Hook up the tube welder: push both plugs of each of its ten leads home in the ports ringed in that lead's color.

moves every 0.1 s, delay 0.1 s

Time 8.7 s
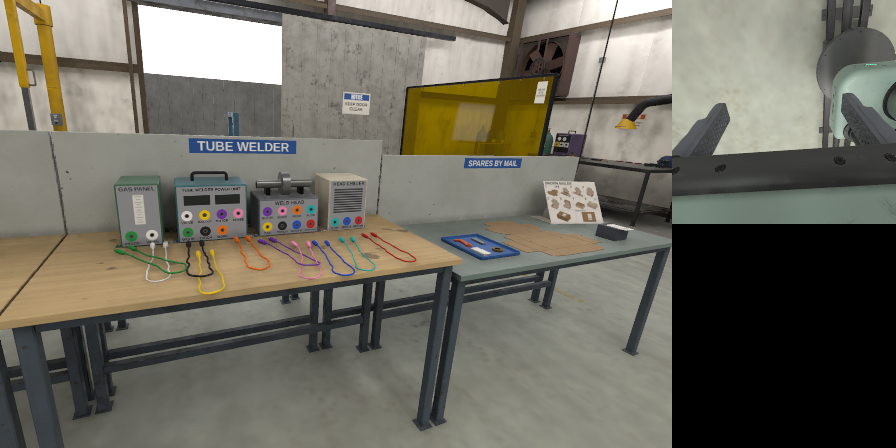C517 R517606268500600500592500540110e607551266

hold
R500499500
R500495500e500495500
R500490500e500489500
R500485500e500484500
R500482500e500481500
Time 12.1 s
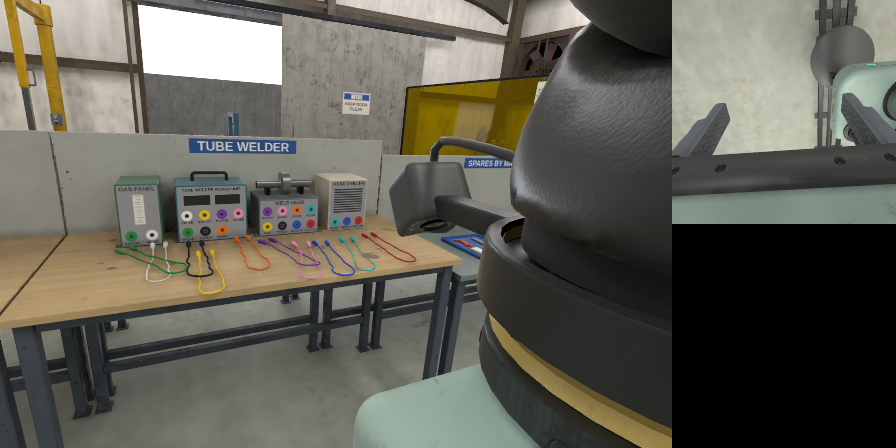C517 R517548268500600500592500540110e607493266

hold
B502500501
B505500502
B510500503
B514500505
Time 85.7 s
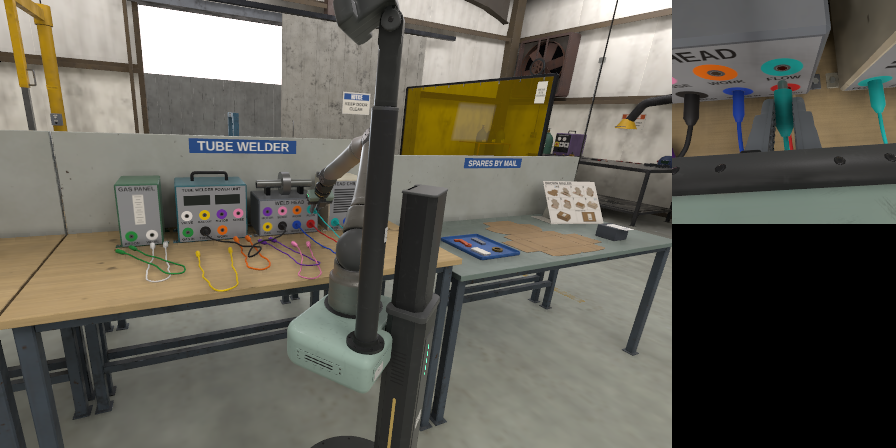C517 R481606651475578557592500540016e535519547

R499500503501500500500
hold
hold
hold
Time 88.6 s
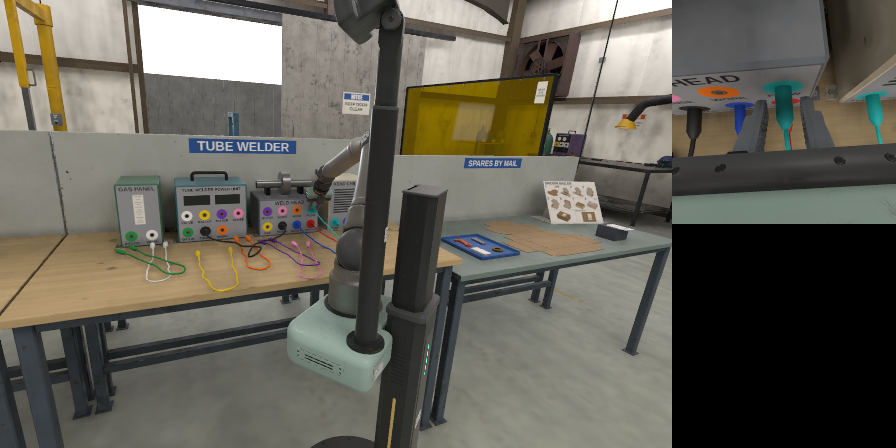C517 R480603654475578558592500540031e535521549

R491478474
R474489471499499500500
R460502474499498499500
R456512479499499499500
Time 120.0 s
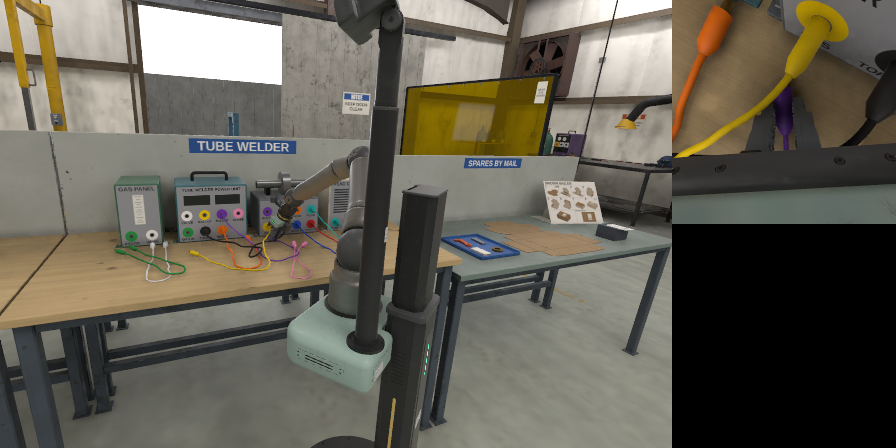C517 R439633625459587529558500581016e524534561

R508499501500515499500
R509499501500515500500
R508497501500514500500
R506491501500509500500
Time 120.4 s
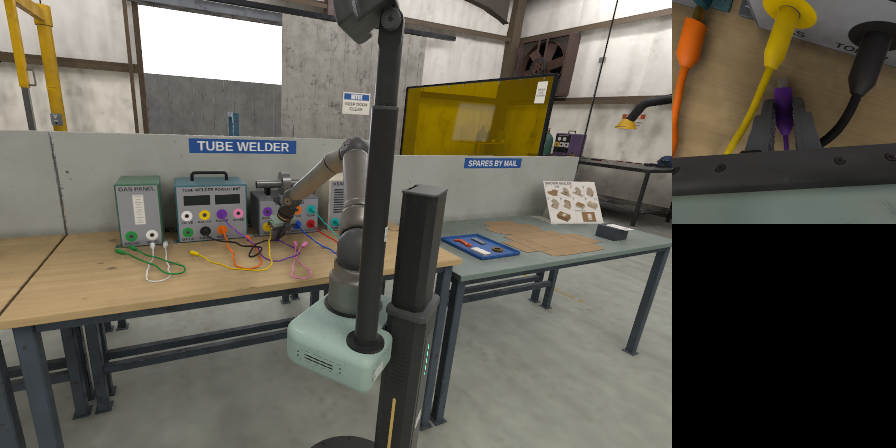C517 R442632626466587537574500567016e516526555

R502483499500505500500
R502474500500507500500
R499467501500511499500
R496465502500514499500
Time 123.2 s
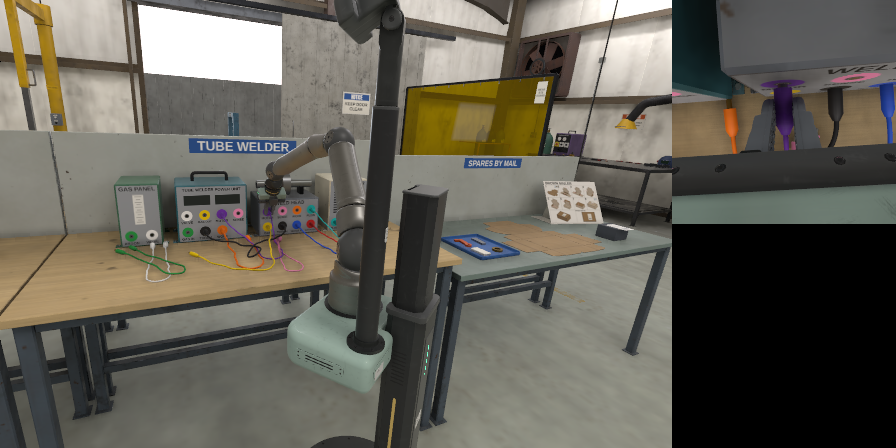C517 R433607634480587545592500540016e505522550

R496501513502501501500
R497501512
R497501512
hold
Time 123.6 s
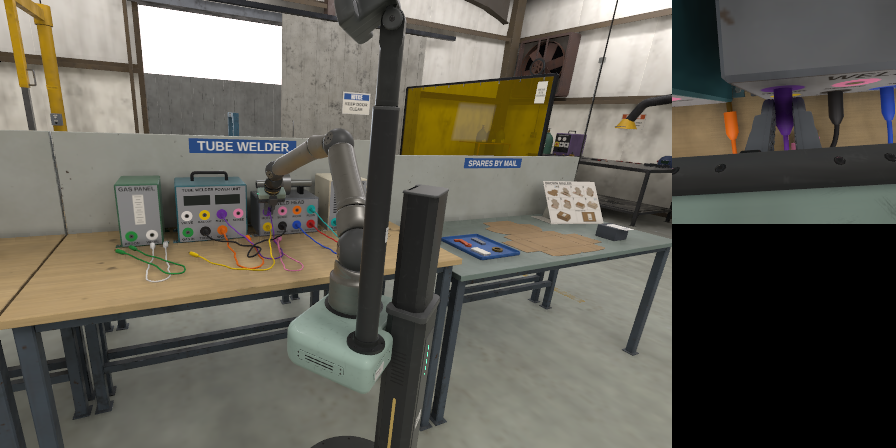C517 R432607636481587545592500540016e504523551

R497501511503500502500
hold
hold
R498500506501501500500
R500501502500500500515
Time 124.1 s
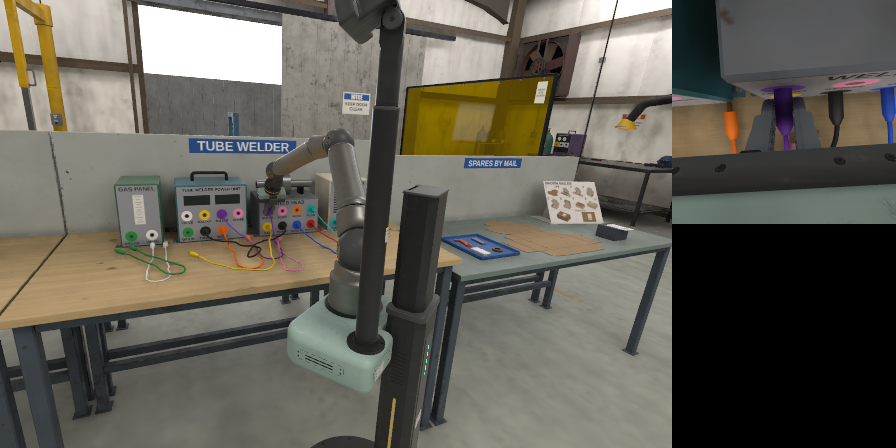C517 R432607636480587545592500540016e504523551

R500501501
hold
hold
R500499498
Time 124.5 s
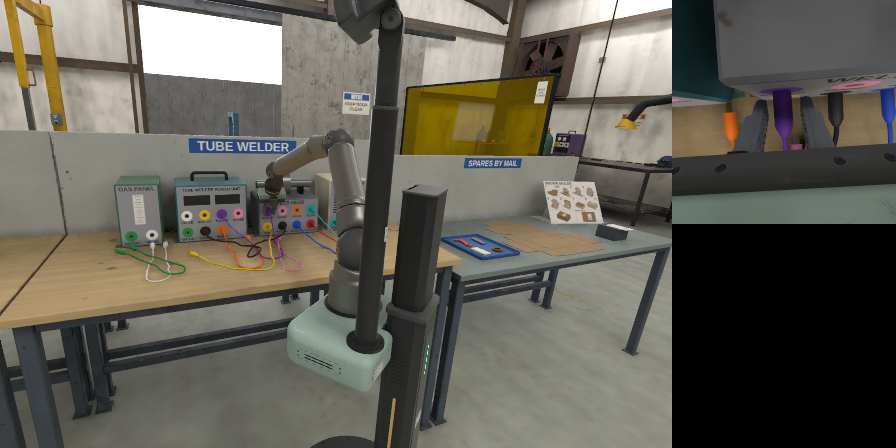C517 R432607636480587545592500540031e504523551

R502496494
R505492489
R509488479
R512487468499498499495
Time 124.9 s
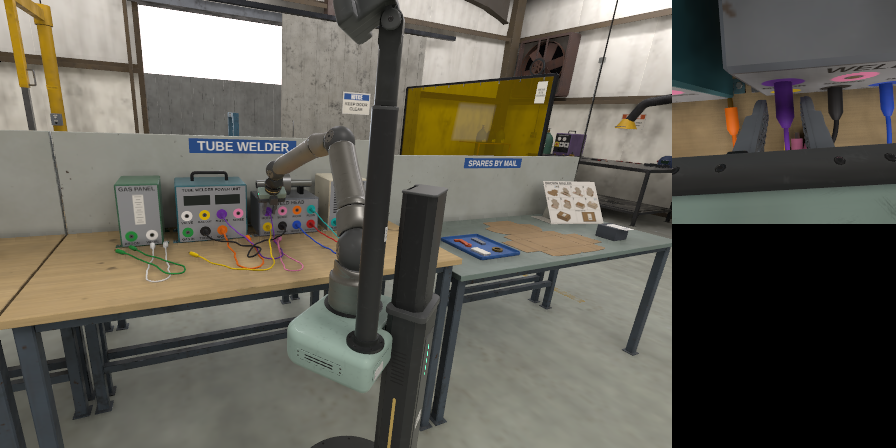C517 R434604632480587545592500540031e507518546

R515490458497493497500
R518496452495487495500e524481478
R519503448493485493500e525485481
R518508447493484493500
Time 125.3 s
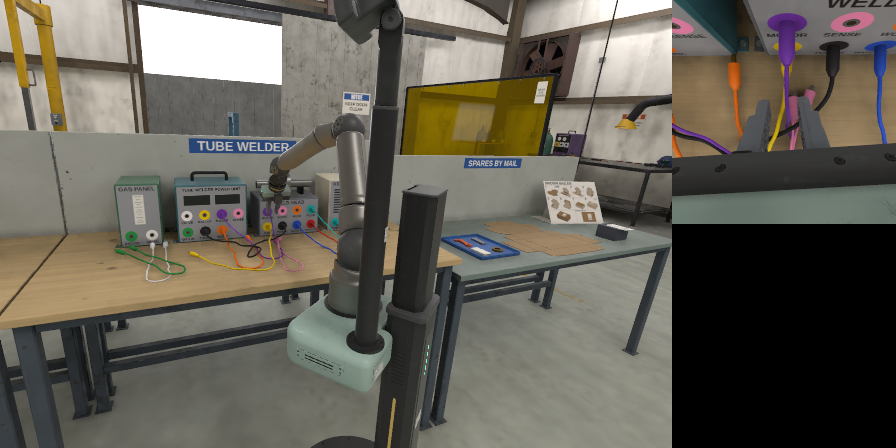C517 R441601613479590539585498552026e516509535

R517511448493484493500
R518512448493484493500
R518512448493484494500
R518512448493484494500e515492484
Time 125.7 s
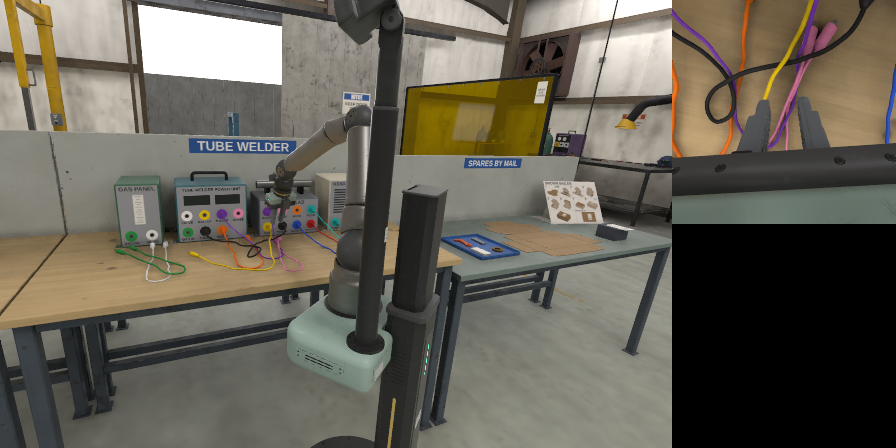C517 R448605593481594527572495569026e521504529

R518513448493484493500
R518514449493484493500
R518516449493484493500
R518518451493485494500
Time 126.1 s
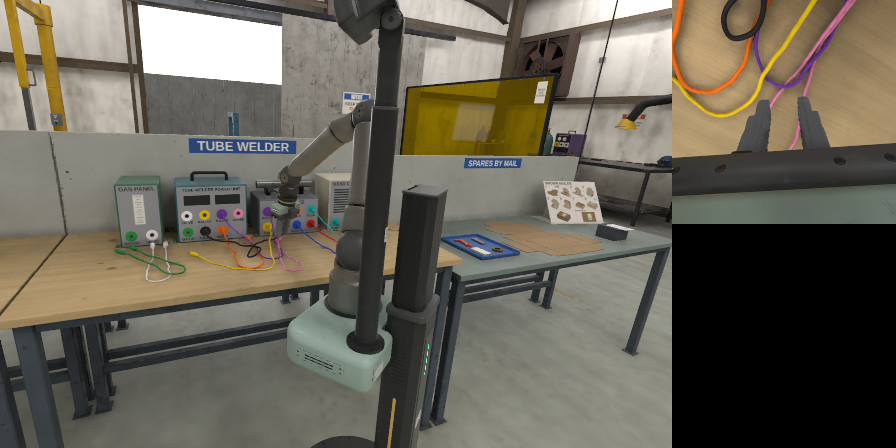C517 R457611571486598514554496584026e526500521

R516519457494489495500e505499496
R513519465496493497500
R509515476498496498500
R505510485
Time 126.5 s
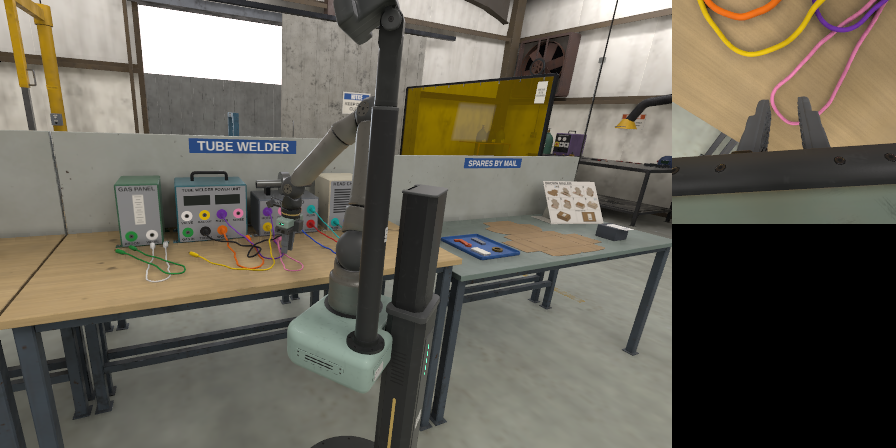C517 R465620551492600504537500593026e527499517

R502506493
hold
hold
hold
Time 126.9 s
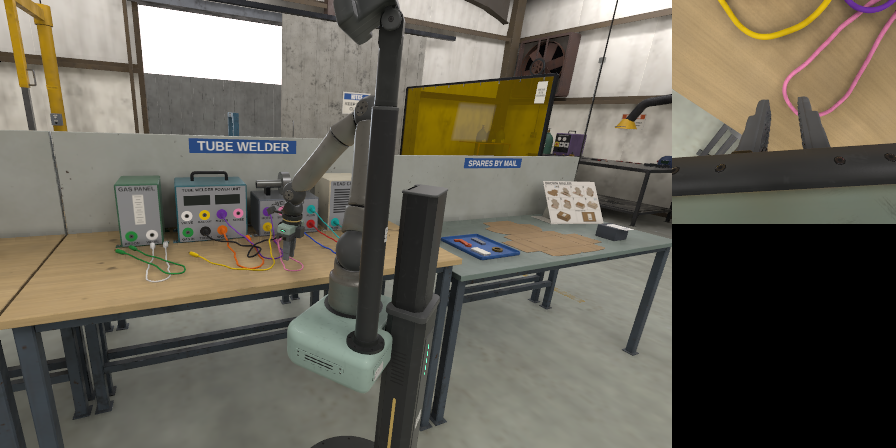C517 R465622548492600504537499593026e526499517

R500504500
R499510500
R499518501
R499523501
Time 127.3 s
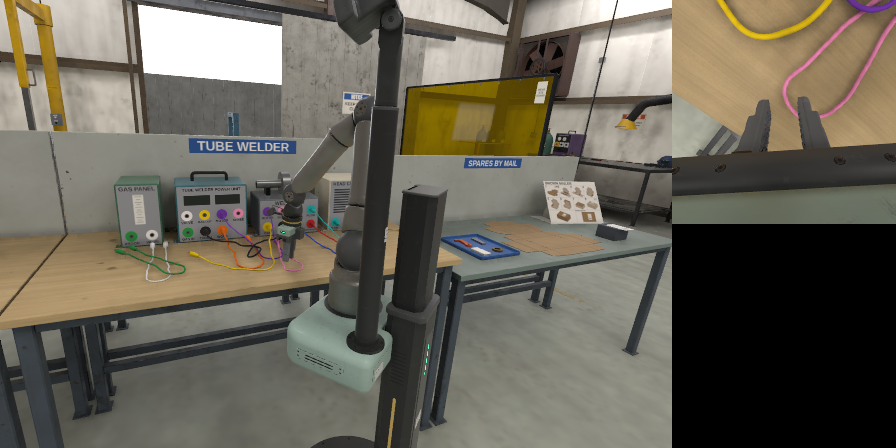C517 R465624548492600503537500593026e525500519

R499521501
R499515500
R500508499
R500503499
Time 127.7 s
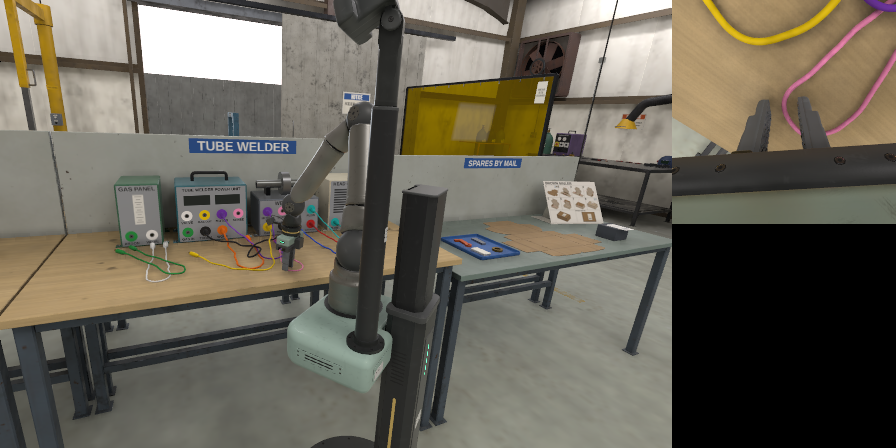C517 R465633548492600503537500593026e521503526

R500501500
hold
hold
R500500500500500501474
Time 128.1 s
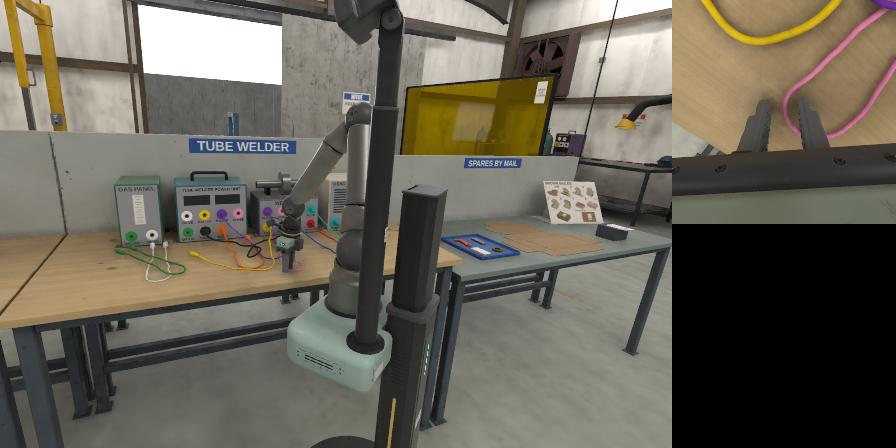C517 R465634548492600504537500593026e520503527

hold
hold
hold
R501500500
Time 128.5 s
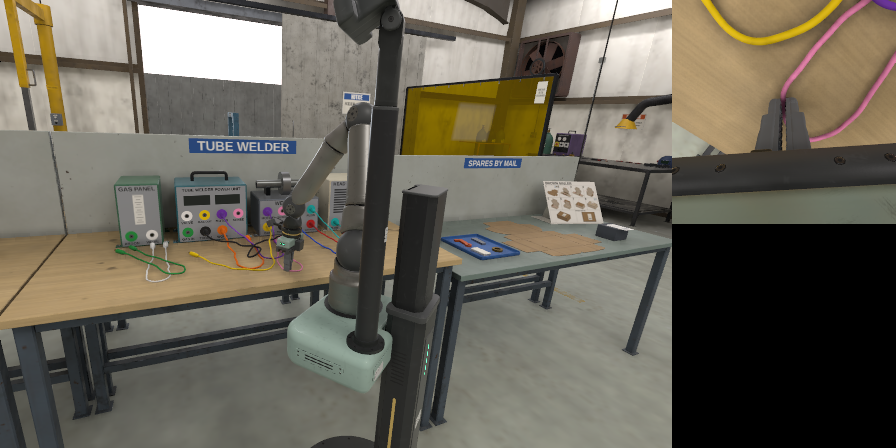C517 R465634548491600504537500593004e521503527

R505499501
R510499501
R518499503
R525499506
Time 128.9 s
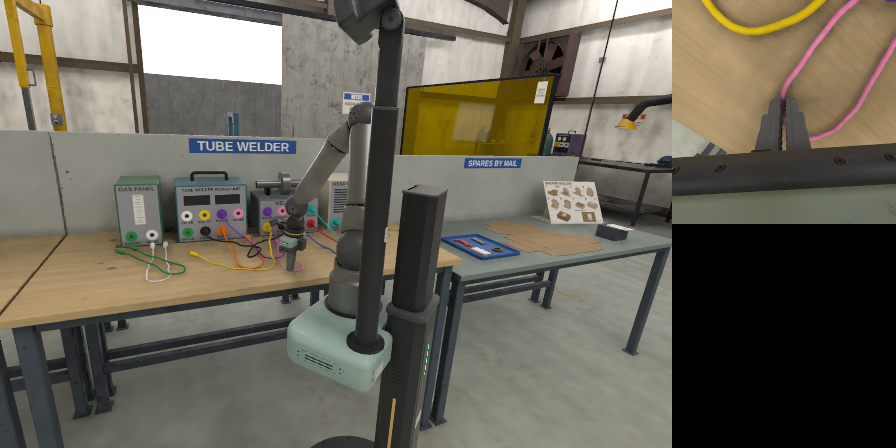C517 R468634549491600504537500593004e522503526

R532499508
R535499509
R536499510500499499500e526500493
R536499510500498499500e527501493
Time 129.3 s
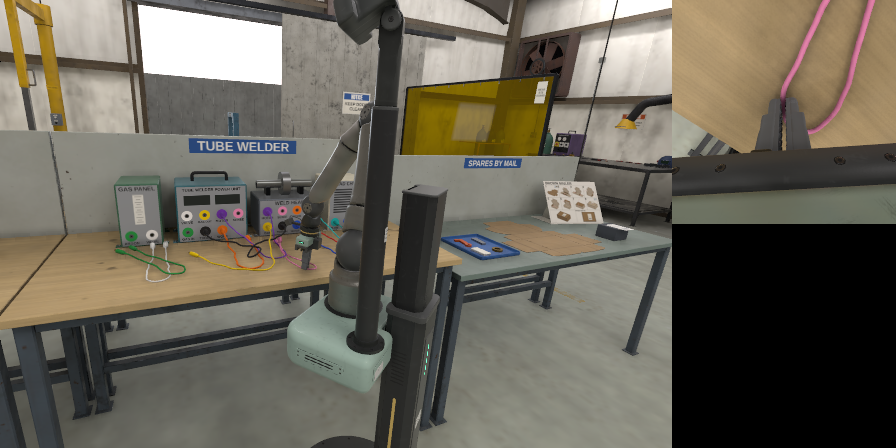C517 R482633553491600504537500593004e530501522

R537499511500497500500e526502492
R537499510500496500500
R537500511500496499500
R537500511500496499500
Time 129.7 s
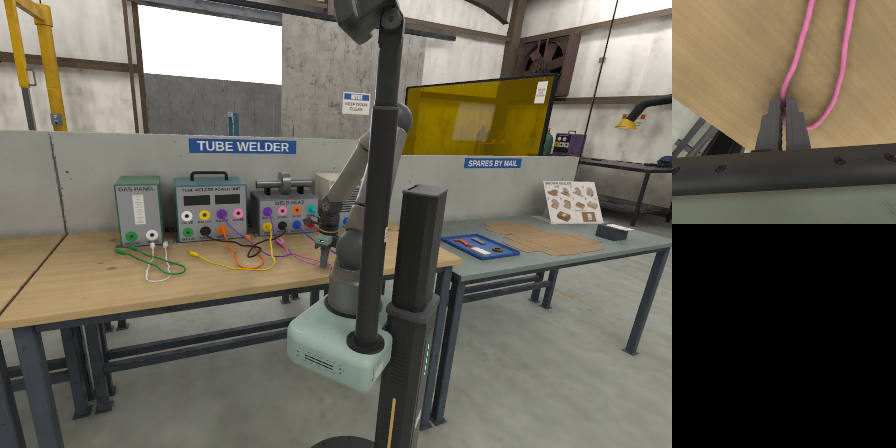C517 R498633557491600503532500595004e543502519

R537500510500495500500
R537500510500495500500
R536500510500496500500
R536500510500496499500
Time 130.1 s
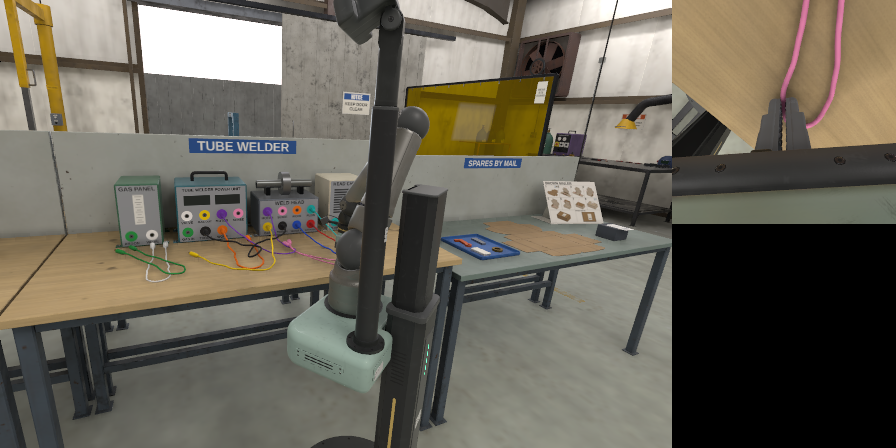C517 R514633562491600502525500597004e554505515

R537500510500496499500
R537500510500496499500
R537501510500495500500e526512491
R537501510500495500500e527513491
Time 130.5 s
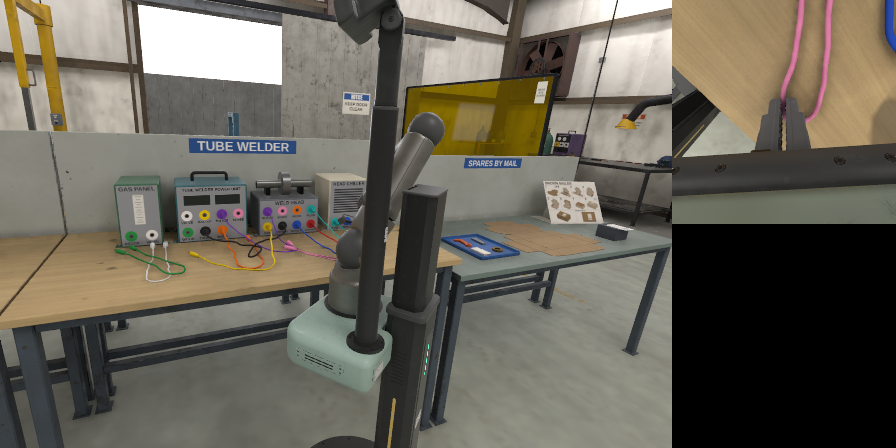C517 R532633568491600501517500599004e567510511

R538500510500496499500
R537500509500496499500
R537500509500496500500
R536500509500496500500
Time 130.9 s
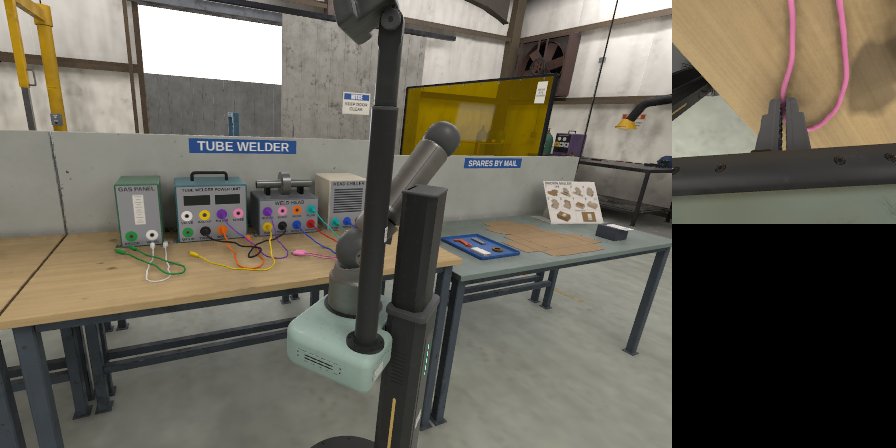C517 R547633571491600501511500599004e574513508

R533501508
R529501507
R522500505e503502499
R514500503e498498501
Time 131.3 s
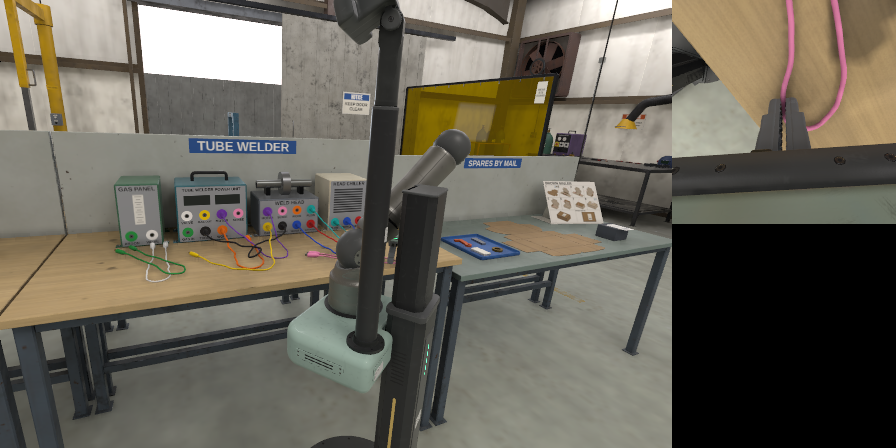C517 R561633575491600500508500600004e581518506

R507500502e498498501
Re499500500
hold
hold
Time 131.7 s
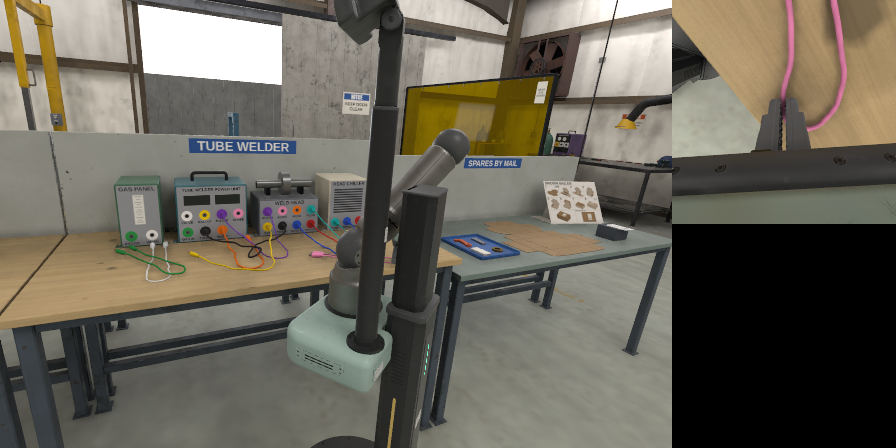C517 R564633576492600501509500600004e581518506

R500500500500500500519
hold
hold
hold
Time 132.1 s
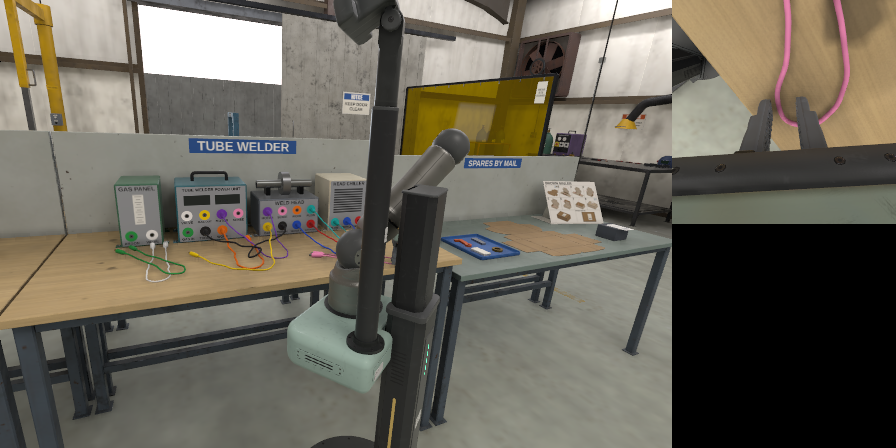C517 R564633576492600501509500600023e581518506

R499499500
R497494501
R493489502500500501500
R481485504500499503500
R468484507500499505500
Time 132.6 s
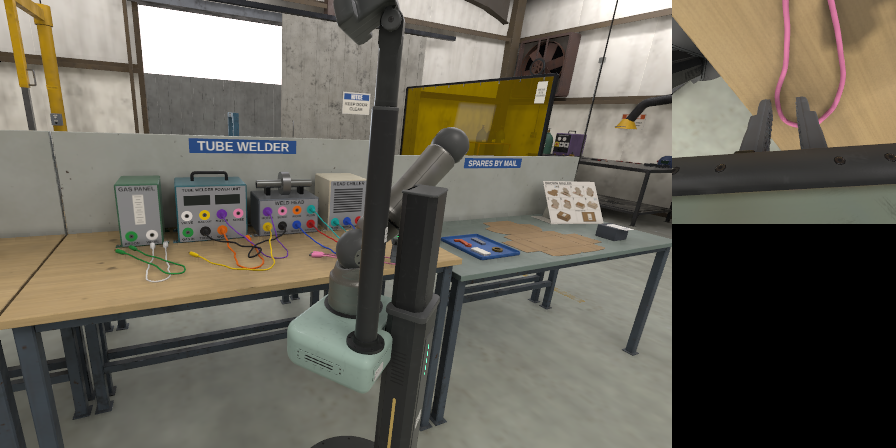C517 R562631576491600501508500600023e580517505

R456485510501499509500
R448488511501499512500
R445491511501499514500
R443493512501499514500e511515515
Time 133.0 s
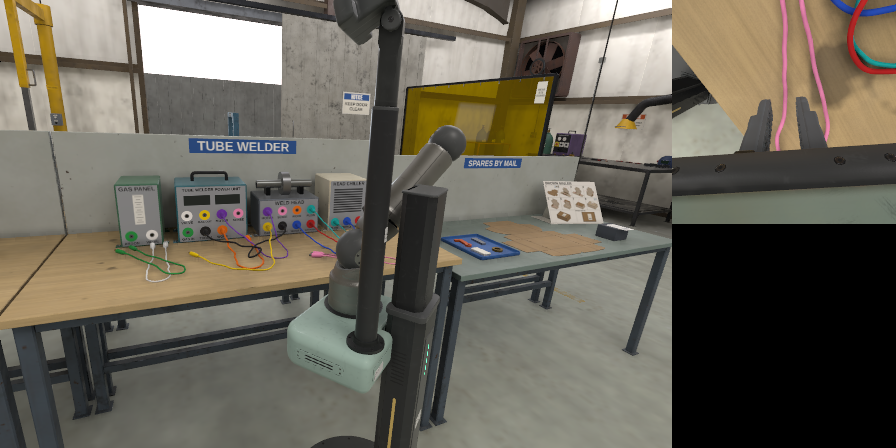C517 R544624580479598501507500600023e578516507

R444495513501499515500
R444497513501498515500
R444499512501498514500
R445500511501499514500
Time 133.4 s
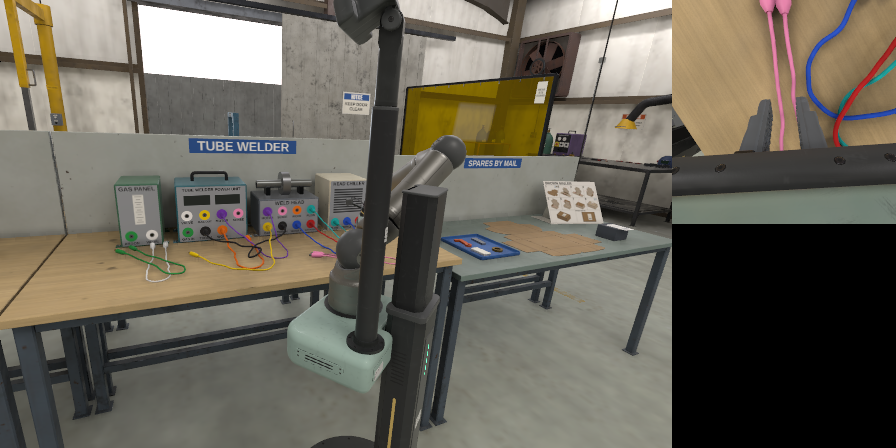C517 R519622585458591501505501600023e582523516

R451502510501499511500
R459504508501499508500
R472505505501500505500
R484505502
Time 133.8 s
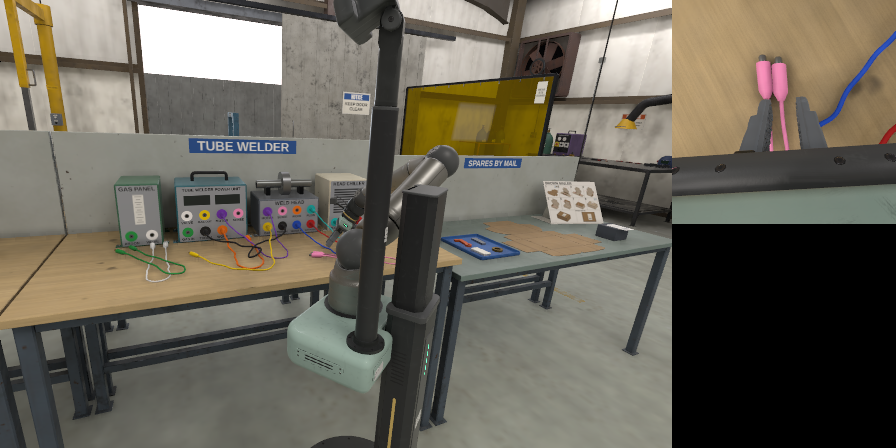C517 R495623589443582501502500600023e581532529

R493503500
R498501500
hold
hold
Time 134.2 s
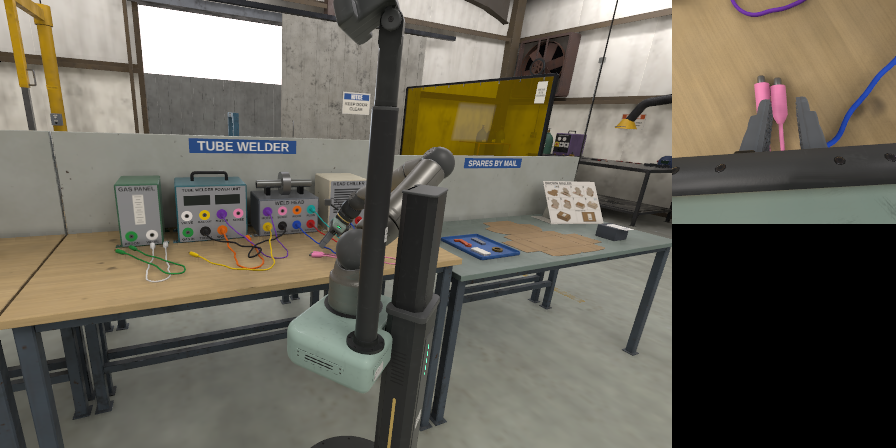C517 R493624589442582502503500600023e581532530

R503500500500500500492
R506501499
R510505499
R512509498
